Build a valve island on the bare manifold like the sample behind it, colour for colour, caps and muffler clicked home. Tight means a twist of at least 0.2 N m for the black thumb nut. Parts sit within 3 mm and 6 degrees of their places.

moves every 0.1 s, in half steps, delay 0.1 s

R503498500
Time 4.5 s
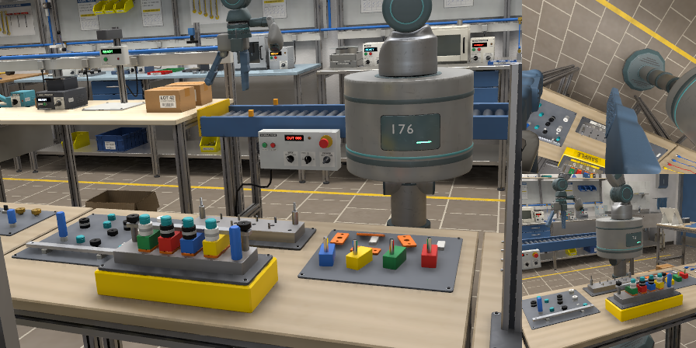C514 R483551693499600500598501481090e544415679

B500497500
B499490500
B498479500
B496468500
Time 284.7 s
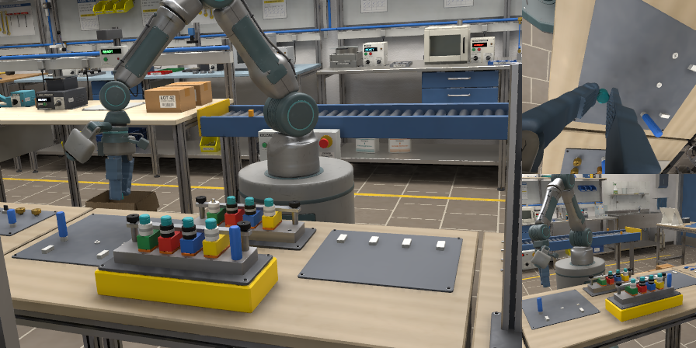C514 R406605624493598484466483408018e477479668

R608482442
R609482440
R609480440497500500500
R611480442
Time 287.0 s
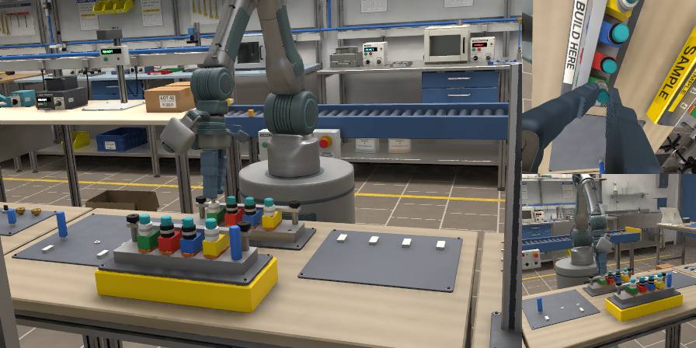C514 R465600592492598480467479408018e504471665

R501510501
R501510501
R501508501
R501508501
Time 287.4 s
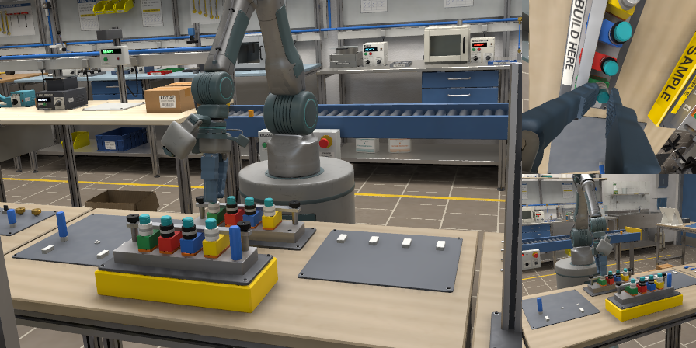C514 R465602592492598480467478408018e503472663

R501514501
R501518501
R501498501
hold
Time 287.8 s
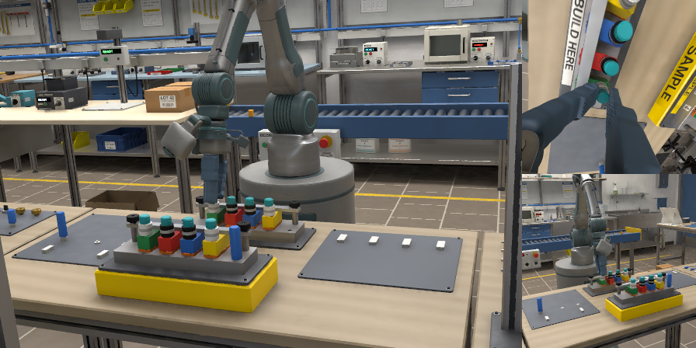C514 R465602592492598480467478408018e503472663

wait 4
R503496503
hold
R501494501
hold
hold
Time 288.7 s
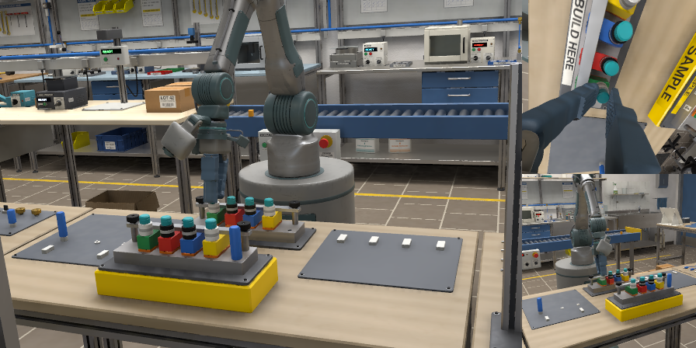C514 R465602592492598480467478408018e503472664

R501498501
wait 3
R501498501500500500510
R501498501500500500507
hold
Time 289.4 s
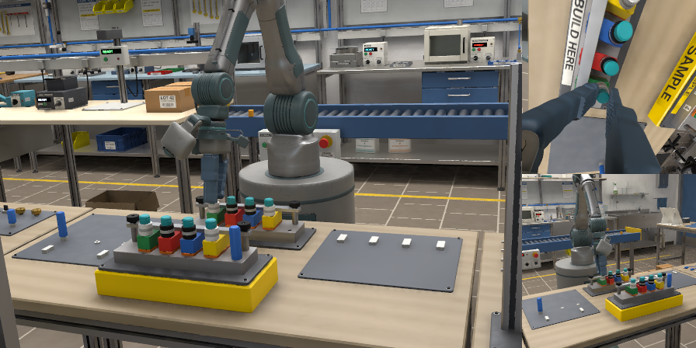C514 R465602592492598480467478408024e503472663

R503498503
R500490503
R497472500
R484464499500498500500
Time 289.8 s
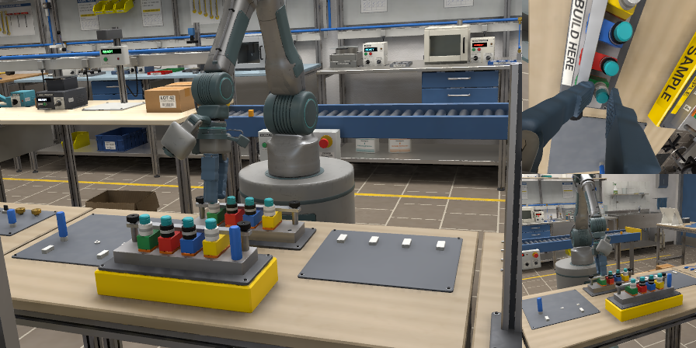C514 R465601592492598480467478408025e503471665

R456474503503490500500
R425490507504478498500
R397500509507460498500
R382502511510446498500
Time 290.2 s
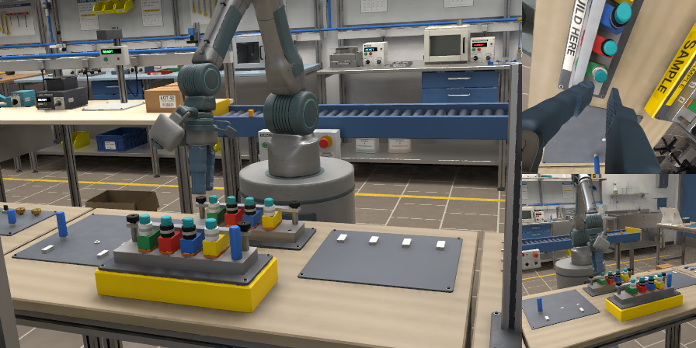C514 R453597592495598481478481405025e497473663

R376504511510440498500
R377502512510440501500
R376502514509440502500
R376500514509440505500
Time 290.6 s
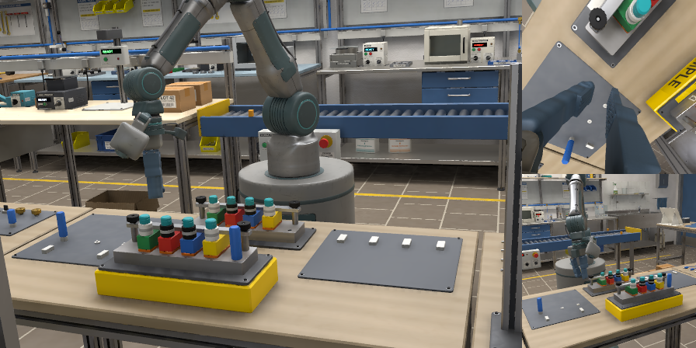C514 R426598594503599488520488403025e479481655

R375502512509440505500
R376502511509440505500
R376502511507440507500
R382500511506446508500
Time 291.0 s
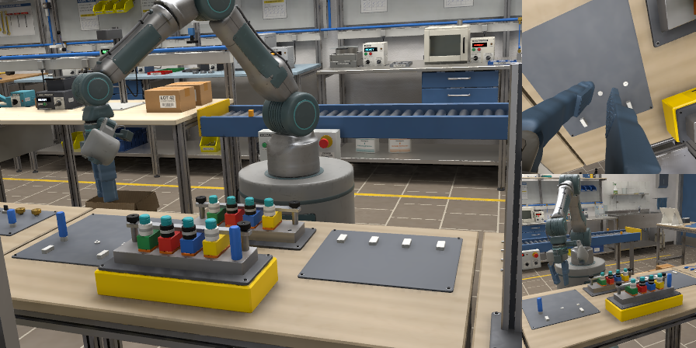C514 R399599597504600496561494421025e463493650

R396500510506456508500
R418504506505470507500
R449512505502484504500
R476514502
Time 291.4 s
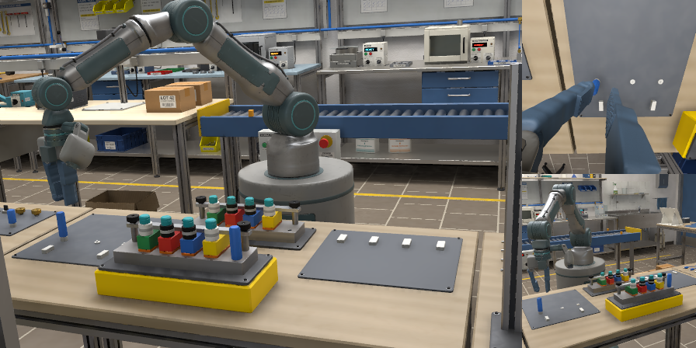C514 R378600599501600500581500442025e452504647

R493508502
hold
R501496501
hold
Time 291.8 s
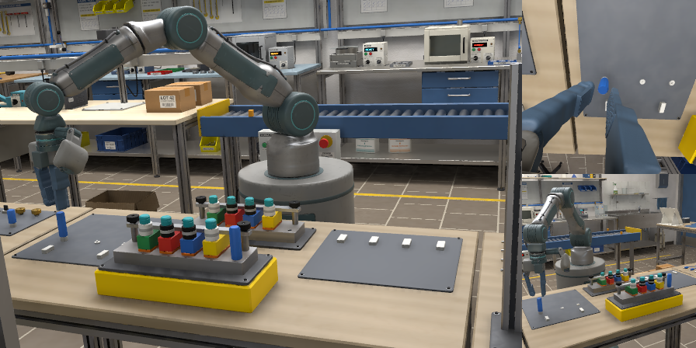C514 R376602599500600500582500442025e451505647

hold
hold
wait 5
R506512503
R506528503
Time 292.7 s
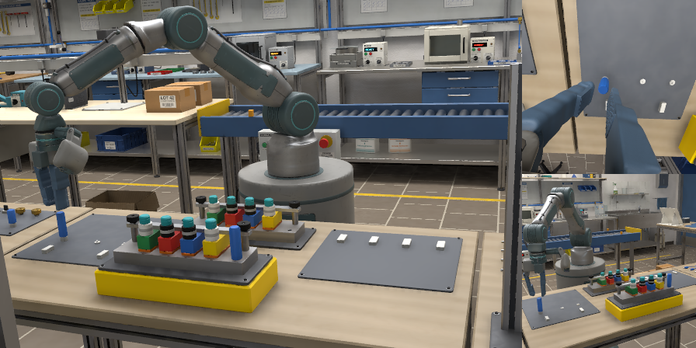C514 R376602599500600500582500442025e451505647

R504540504
R503542503500498500500
R503534503
R501520501
